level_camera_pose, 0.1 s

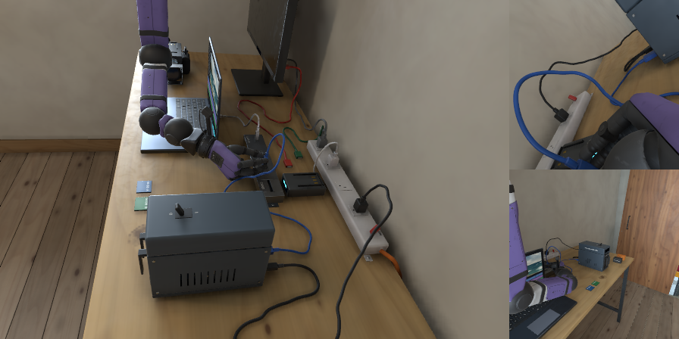R 85 528 692, 95 15 29, 27 12 -96, 14, tips 15 26 125, 23 54 121, 4 57 126, -8 26 69, -18 28 64. Base. Camera 595, 8 63 78, 99 -12 0
R521632423595515529527512404014t500500500i500500500m500500500r500500500l500500500 B500500500

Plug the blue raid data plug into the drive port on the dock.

R523633425594516529527512404000t500511498i499495498m500497499l501501500
